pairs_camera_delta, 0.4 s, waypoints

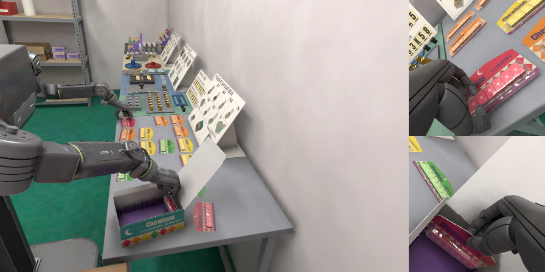R -107 182 805, 7 89 46, 91 -24 33, 0, tips 12 34 104, 19 45 105, 5 45 105, -8 36 47, -18 35 42. L -433 -86 1412, -6 87 48, -96 9 -28, 8, tips 14 -23 91, 15 -51 92, 6 -36 58, -8 -34 52, -18 -33 47. Base. Camera 643, 6 -87 -49

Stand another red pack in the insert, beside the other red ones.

R: position x=-1 y=-5 z=-3 grip=+6 thumb thumb_x=+0 thumb_y=-5 thumb_z=+0 index index_x=+0 index_y=+6 index_z=+0 middle middle_x=+0 middle_y=+5 middle_z=+0 ring ring_x=+0 ring_y=+0 ring_z=+0 little little_x=+0 little_y=+0 little_z=+0 | L: position x=+25 y=-47 z=-70 rotation rx=+3.5 ry=-2.7 rz=-8.6 grip=-8 thumb thumb_x=+0 thumb_y=-7 thumb_z=-3 index index_x=+2 index_y=+9 index_z=-5 middle middle_x=+0 middle_y=+0 middle_z=-3 ring ring_x=+0 ring_y=+0 ring_z=-2 little little_x=+0 little_y=+0 little_z=-3 | base forward=+0 left=+0 turn_left=+0.0
